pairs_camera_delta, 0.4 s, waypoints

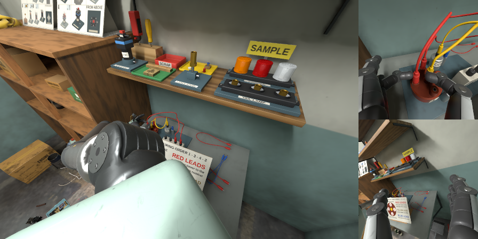R 419 243 83, 3 -63 78, 94 28 19, 126, tips 0 -75 145, 23 74 147, 0 74 147, -23 74 147. L -234 28 962, 72 -14 68, 64 53 -56, 22, tips 0 22 129, 23 -82 143, 0 -17 130, -23 -82 143. Base. Head 61 43. Camera 810, 0 -73 -68

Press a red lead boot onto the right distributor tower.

R: position x=-1 y=+0 z=-1 rotation rx=+0.1 ry=+0.0 rz=+0.0 thumb thumb_x=+0 thumb_y=+0 thumb_z=+0 | L: position x=+22 y=-39 z=-66 rotation rx=+3.6 ry=+2.8 rz=-0.6 grip=+5 thumb thumb_x=+0 thumb_y=+1 thumb_z=+0 index index_x=+0 index_y=-19 index_z=-12 middle middle_x=+0 middle_y=-3 middle_z=+1 ring ring_x=+0 ring_y=-18 ring_z=-12 | base forward=+0 left=+0 turn_left=+0.0 | head pan=-0.1 tilt=+0.0
